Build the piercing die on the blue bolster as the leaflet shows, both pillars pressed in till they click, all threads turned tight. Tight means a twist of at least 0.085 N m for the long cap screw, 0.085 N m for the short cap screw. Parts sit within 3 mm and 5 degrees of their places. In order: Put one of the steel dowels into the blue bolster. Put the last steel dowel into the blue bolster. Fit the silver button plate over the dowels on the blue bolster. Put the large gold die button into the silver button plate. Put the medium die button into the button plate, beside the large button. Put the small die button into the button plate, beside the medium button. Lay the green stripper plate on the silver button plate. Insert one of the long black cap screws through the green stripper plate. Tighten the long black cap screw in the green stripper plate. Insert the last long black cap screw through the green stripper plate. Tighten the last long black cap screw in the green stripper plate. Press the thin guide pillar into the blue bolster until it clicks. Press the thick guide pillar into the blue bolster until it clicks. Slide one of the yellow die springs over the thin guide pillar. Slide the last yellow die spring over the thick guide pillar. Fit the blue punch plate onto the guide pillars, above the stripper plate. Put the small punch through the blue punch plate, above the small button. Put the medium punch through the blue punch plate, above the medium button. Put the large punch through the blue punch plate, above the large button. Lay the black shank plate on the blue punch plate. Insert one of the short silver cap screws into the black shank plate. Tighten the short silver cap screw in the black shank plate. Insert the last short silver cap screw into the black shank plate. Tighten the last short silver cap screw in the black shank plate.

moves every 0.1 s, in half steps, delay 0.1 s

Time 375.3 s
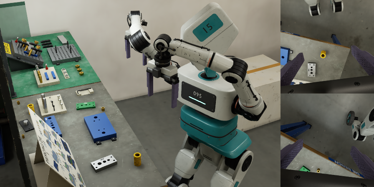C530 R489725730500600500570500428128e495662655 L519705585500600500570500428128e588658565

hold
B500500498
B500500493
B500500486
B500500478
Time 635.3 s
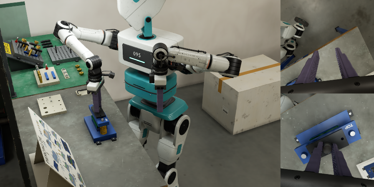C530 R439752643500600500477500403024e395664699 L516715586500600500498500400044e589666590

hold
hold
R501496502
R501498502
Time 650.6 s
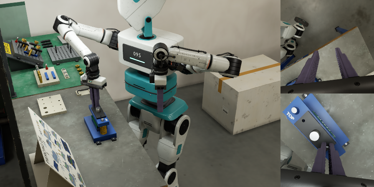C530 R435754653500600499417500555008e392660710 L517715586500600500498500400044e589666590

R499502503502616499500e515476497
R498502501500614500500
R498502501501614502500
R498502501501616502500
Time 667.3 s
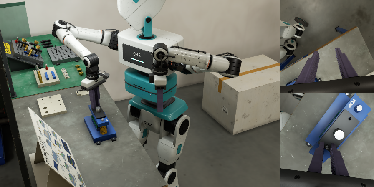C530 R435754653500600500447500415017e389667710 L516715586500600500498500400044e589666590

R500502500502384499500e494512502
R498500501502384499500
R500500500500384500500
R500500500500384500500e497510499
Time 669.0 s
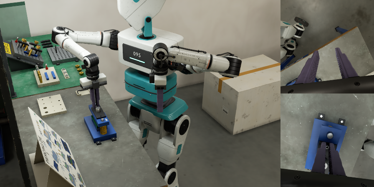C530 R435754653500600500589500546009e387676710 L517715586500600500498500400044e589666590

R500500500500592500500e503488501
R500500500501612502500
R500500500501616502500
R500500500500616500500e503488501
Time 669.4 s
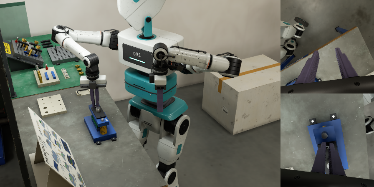C530 R435754653500600500599500490009e387674710 L517715586500600500498500400044e589666590

R500500500500616500500
R498500501500616500500
R498500501500616500500e504486502
R498500501500616500500
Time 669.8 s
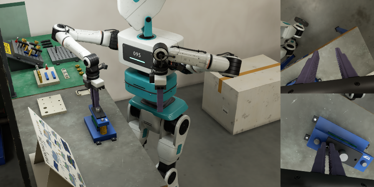C530 R435754653500600500556500417009e388672710 L517715586500600500498500400044e589666590

R498500501501616502500
R498500501501616502500e506484498
R498500501500616500500
R498500501500616500500
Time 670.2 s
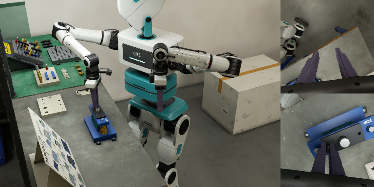C530 R435754653500600500472500404009e389669710 L517715586500600500498500400044e589666590

R498500501501616502500e508480497
R498500501501616502500
R498500501501618502500
R498500501501618502500e508480497
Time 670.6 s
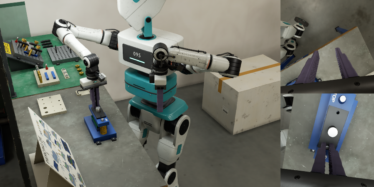C530 R435754653500600500408500460009e390665710 L517715586500600500498500400044e589666590

R498500501501616502500
R498500501501616502500
R498500501500616500500e512480497
R498500501501616502500
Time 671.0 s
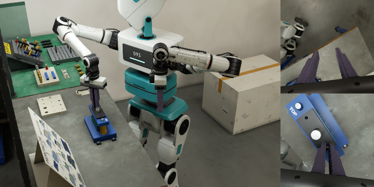C530 R435754653500600500411500545009e392662709 L517715586500600500498500400044e589666590

R498500501501616502500
R498500501501616502500e515474497
R498500501501616502500
R498500501501616502500
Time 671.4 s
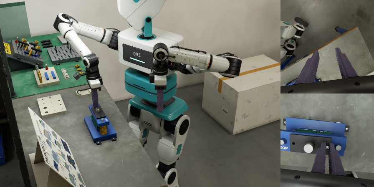C530 R435754653501600500478500597009e394657709 L517715586500600500498500400044e589666590

R498500501501608502500
R498500501501568502500
hold
hold
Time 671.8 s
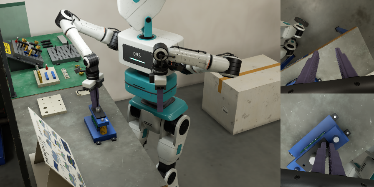C530 R435754653500600500548500588009e397653708 L517715586500600500498500400044e589666590

R498500501500500500500
hold
R498500501500500500510
R498500501500498500508
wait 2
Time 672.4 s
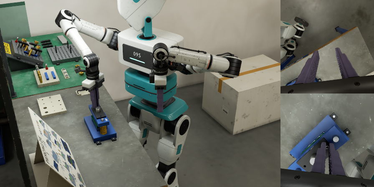C530 R435754653500600500549500587010e397653709 L517715586500600500498500400044e589666590

hold
R502500499
R502500499500492500500
R502500499500452500500
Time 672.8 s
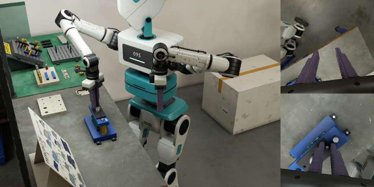C530 R435754653500600500548500588017e397653709 L516715586500600500498500400044e589666590

R500500500500408500500e490514500
R500500500500388500500
R500500500500384500500
R500500500500384500500
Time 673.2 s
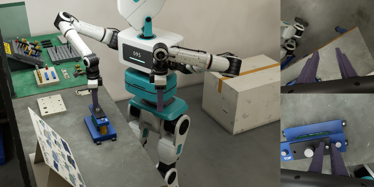C530 R435754653500600500483500599017e395656709 L517715586500600500498500400044e589666590

R499500498500384500500e488522503
R500500500500384500500
R500500500500384500500e491516504
R500500500499384498500
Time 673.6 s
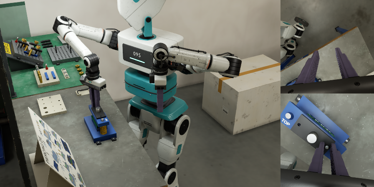C530 R435754653500600500413500550017e392661709 L517715586500600500498500400044e589666590

R500500500499384498500
R500500500500384500500e494516502
R500500500500384500500
R500498500500384500500
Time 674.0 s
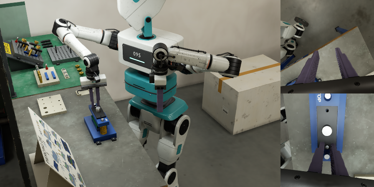C530 R435754653500600500406500465017e390665710 L516715586500600500498500400044e589666590

R500498500500384500500e496510501
R500500500500384500500
R502500499502384499500
R500500500502384499500
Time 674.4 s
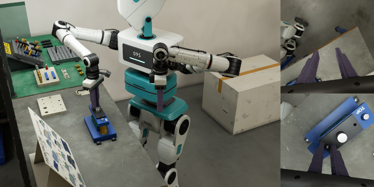C530 R435754653500600500466500406017e389668710 L516715586500600500498500400044e589666590

R500500500500384500500e497510499
R500500500500384500500
R500500500500384500500
R500500500500384500500e495508503
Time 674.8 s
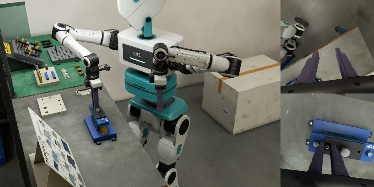C530 R435754653500600500551500414017e388671710 L517715586500600500498500400044e589666590

R500500500500384500500
R500500500500384500500
R500500500500384500500
R500500500500384500500e497506502
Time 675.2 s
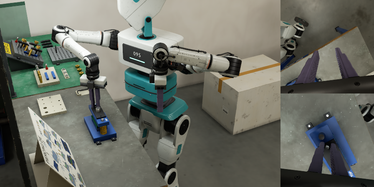C530 R435754653500600500599500484017e387674710 L517715586500600500498500400044e589666590

R500500500500392500483
R500500500500432500500
R500500500500476500500
R500500500500496500500
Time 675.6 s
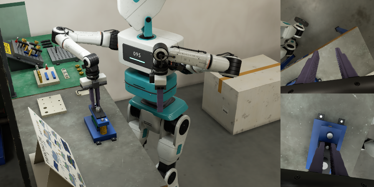C530 R435754653500600500589500545009e387676710 L517715586500600500498500400044e589666590

hold
hold
R500500500500508500500
R500500500500548500500
R500500500500592500500e503488501
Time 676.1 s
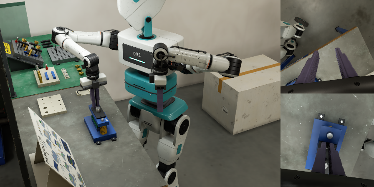C530 R435754653500600500590500544008e387676710 L517715586500600500498500400044e589666590

R500500500500612500500
R500500500500616500500
R499500498500616500500e504486499
R499500498500616500500
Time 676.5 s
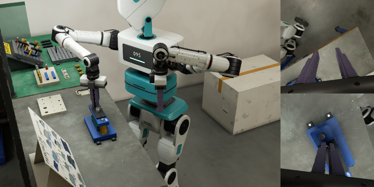C530 R435754653500600500595500469008e387674710 L517715586500600500498500400044e589666590

R497498499500618500500
R498498501500618500500e504486499
R498498501501616502500
R498498501501616502500
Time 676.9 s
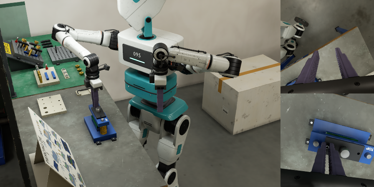C530 R435754653500600500536500407008e388671710 L516715586500600500498500400044e589666590

R498498501500616500500e506484501
R498498501500616500500
R498498501501616502500
R498498501501616502500e508480497
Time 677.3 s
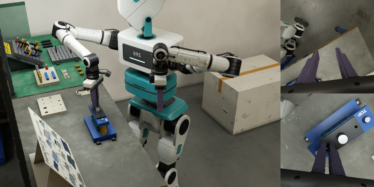C530 R435754653500600500452500412008e389668710 L517715586500600500498500400044e589666590

R498498501500616500500
R498498501500616500500
R498498501501618502500e509478499
R500498500501618502500
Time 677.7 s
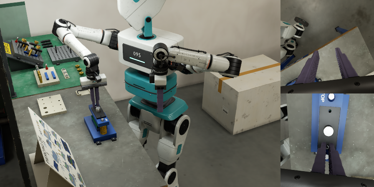C530 R435754653500600500402500480009e390665710 L517715586500600500498500400044e589666590

R499498498500618500500
R499498498500616500500e510476500
R498498501501616502500
R498498501501618502500
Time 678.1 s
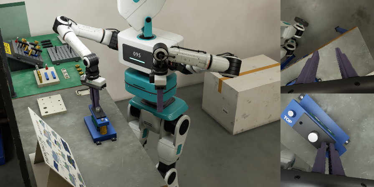C530 R435754653501600500422501563008e392661709 L516715586500600500498500400044e589666590

R498498501500618500500
R500498500500618500500e517472496
R501500502501616502500
R501500502501608502500
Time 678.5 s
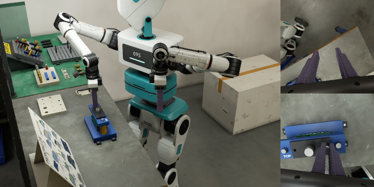C530 R435754653501600500499500600008e395656709 L516715586500600500498500400044e589666590

R500500500500570500500
hold
hold
hold
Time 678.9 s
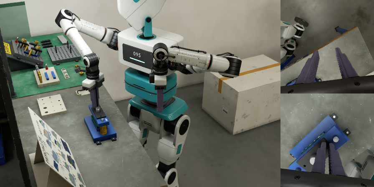C530 R435754653500600500549500587008e397652709 L516715586500600500498500400044e589666590

R500500500500502500510
R500500500500502500509
hold
hold
hold
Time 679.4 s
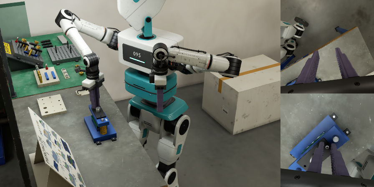C530 R435754653500600500549500587017e397652709 L516715586500600500498500400044e589666590

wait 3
R500494500
R495486503500496500509
R476482518500486500500
R455484540500472500500
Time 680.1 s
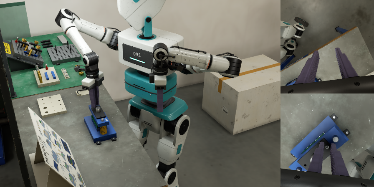C530 R434752654500600500547500588017e397652710 L517715586500600500498500400044e589666590

R436496555500460500500
R424508563500452500500e460558602
R421516568503450501500e460582609
R418516568501450502500e476580608
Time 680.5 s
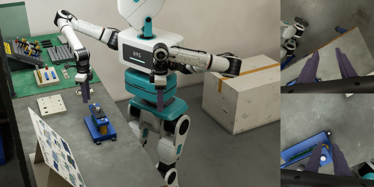C530 R420752666501600499518501598026e390659728 L517715586500600500498500400044e589666590

R418516568501450502500e491576605
R419516569501450502500
R416518569501450502500
R417516566501450502500
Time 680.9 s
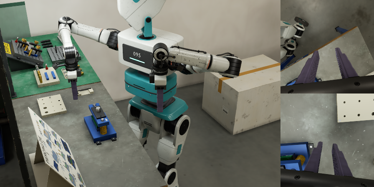C530 R402755681501600499480501598026e387676752 L516715586500600500498500400044e589666590

R418516568501450502500
R418516568501450502500
R416516569501450502500
R416516569501450502500
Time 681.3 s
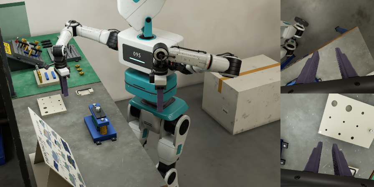C530 R384759696501600499445501584026e393687769 L516715586500600500498500400044e589666590

R418516568501450502500
R417518566501450502500
R418524565501452502500
R425530560501454502500
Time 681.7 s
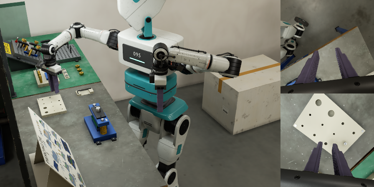C530 R366763711501600499419501558026e399694778 L517715586500600500498500400044e589666590

R447536543501466502500
R472536524501482502500
R488522508
R496508501499498503500
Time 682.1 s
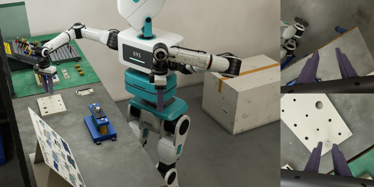C530 R357770719501600500408501540026e400695779 L516715586500600500498500400044e589666590

hold
hold
R500514500
R500528500
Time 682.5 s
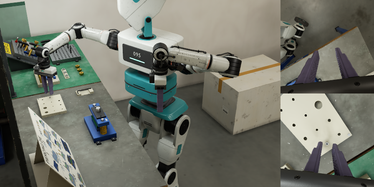C530 R356771719500600500408500540026e400695780 L516715586500600500498500400044e589666590

R499532498
R501526497
R502516499
hold
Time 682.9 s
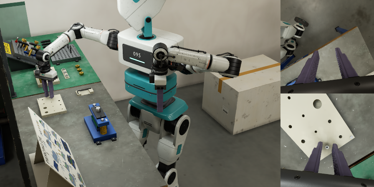C530 R356777719500600500408500540026e399695779 L516715586500600500498500400044e589666590

hold
R500500500500500500474
hold
hold
hold
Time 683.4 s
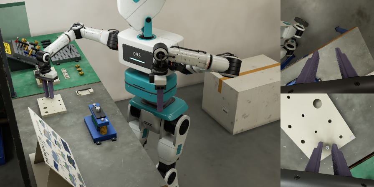C530 R357777719500600500408500540014e399695779 L516715586500600500498500400044e589666590

hold
hold
R500486500
R500470500
R500460500
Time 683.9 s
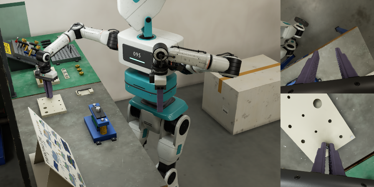C530 R357776719500600500408500540009e400695779 L516715586500600500498500400044e589666590

R503458498502496499500
R518456480502478499500
R537458463500458500500
R552466448500440500500
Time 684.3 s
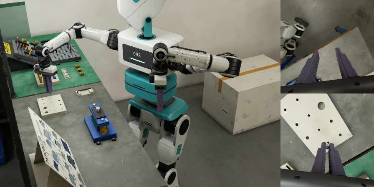C530 R358767717500600500406500533009e400695779 L516715586500600500498500400044e589666590

R561474440500430500500
R564478437502426499500
R563476436501426497500
R564476437499426498500
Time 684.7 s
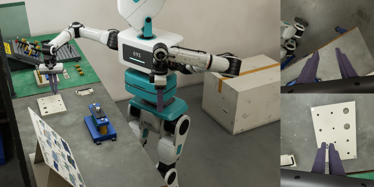C530 R371761705499600501401499484009e397692775 L516715586500600500498500400044e589666590

R564476437499426498500
R564478437499426498500e475468449
R564478435501426497500e474464443
R563476436499426498500e477462438
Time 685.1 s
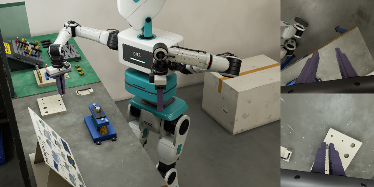C530 R385755691499600500426500433009e391686765 L516715586500600500498500400044e589666590

R564476437499426498500
R564476437499426498500
R564478437499426498500
R564478437499426498500
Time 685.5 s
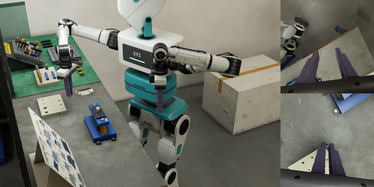C530 R398750677499600500474500404009e386679751 L517715586500600500498500400044e589666590

R563476436500426500500
R563476436500426500500e500468415
R564478437499426498500e506472416
R563476436499426498500e510476416
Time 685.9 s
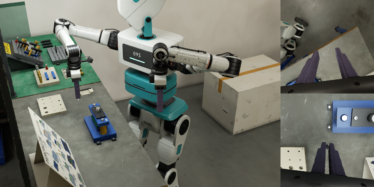C530 R412745663499600501530501405009e385672732 L516715586500600500498500400044e589666590

R563476436499426498500e515480415
R564478435499426498500e520484416
R564478437499426498500
R564482437500426500500
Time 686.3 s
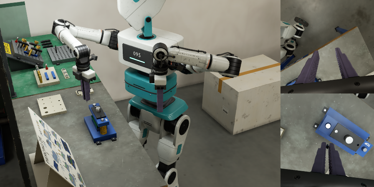C530 R426740649500600500576501435009e389667713 L516715586500600500498500400044e589666590

R562492439500428500500
R554522444499436498500
R546550454497446499500e521524442
R528558474497468499500e513524462
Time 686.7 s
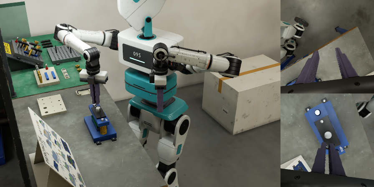C530 R440739636500600501599500483009e395668695 L517715586500600500498500400044e589666590

R509548489497488499500e503522483
R501528497
R498510501500500500500
hold
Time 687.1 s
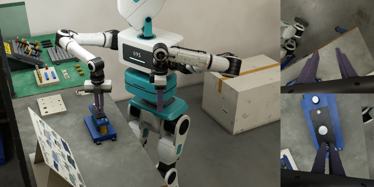C530 R444749632500600500600500498009e397673690 L516715586500600500498500400044e589666590

hold
R501502502
R501506502
R501510502
R503510501
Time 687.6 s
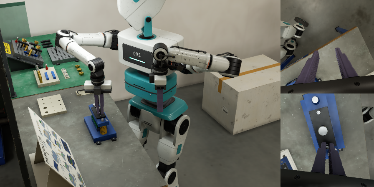C530 R444750632500600500600500498009e397673690 L516715586500600500498500400044e589666590

hold
R500502500
hold
hold
R500504500
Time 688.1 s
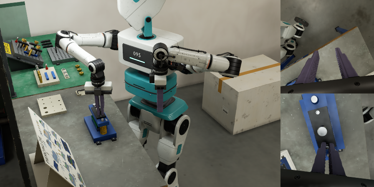C530 R444752632500600500600500498009e397674690 L516715586500600500498500400044e589666590

R500510500
R500512500
R500510500
R500506500
